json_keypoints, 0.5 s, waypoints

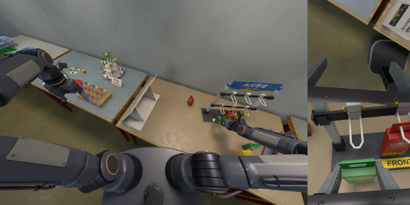R 395 -524 128, 71 -8 -70, -11 -99 0, 55. L 370 411 402, 0 0 -100, 0 -100 0, 110. Base. Head 0 54. Camera 44 -1 830, 58 0 -81, 0 -100 0
{"right": {"points": [309.9, -514.1, 212.0, 399.0, -486.4, 127.7, 390.8, -561.0, 128.0]}, "left": {"points": [370.7, 410.7, 521.6, 370.5, 345.6, 401.7, 370.5, 475.6, 401.6]}, "base": [0.0, 0.0, 0.000], "head": [0.002, 0.950]}

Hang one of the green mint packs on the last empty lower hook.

{"right": {"points": [340.8, -518.0, 210.1, 428.7, -490.7, 125.0, 421.5, -563.0, 125.3]}, "base": [0.0, -0.2, 0.000], "head": [0.003, 0.950]}
